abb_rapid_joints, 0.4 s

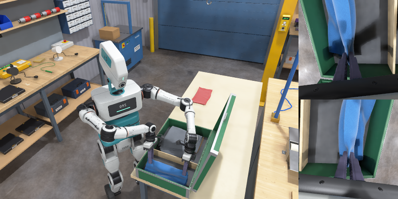R joints 94 -8 -109 91 -99 82 64, 398 65 89, 23 -15 -96, 56 -79 26, 8. L joints 80 39 -89 72 -87 67 -115, 595 209 88, 14 -26 -95, -55 78 -30, 7. Torso joints 397. Base. Camera 1316 -389 1319, -73 37 -57, 48 88 -4
T_ROB_R: MoveAbsJ [93.7,-8.1,-108.8,90.5,-98.7,81.7,64.4], vmax, fine, tool0;
T_ROB_R: g_MoveTo 8.2;
T_ROB_L: MoveAbsJ [79.9,39.4,-89.3,72.0,-86.7,66.8,-114.6], vmax, fine, tool0;
T_ROB_L: g_MoveTo 7.1;
Set_torso [397.1];
Set_base [0.0,0.0,0.0];

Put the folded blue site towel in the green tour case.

T_ROB_R: MoveAbsJ [91.8,-8.3,-109.2,89.9,-99.5,79.7,64.6], vmax, fine, tool0;
T_ROB_R: g_MoveTo 5.4;
T_ROB_L: MoveAbsJ [79.0,38.9,-90.3,71.5,-87.9,66.7,-114.3], vmax, fine, tool0;
T_ROB_L: g_MoveTo 5.7;
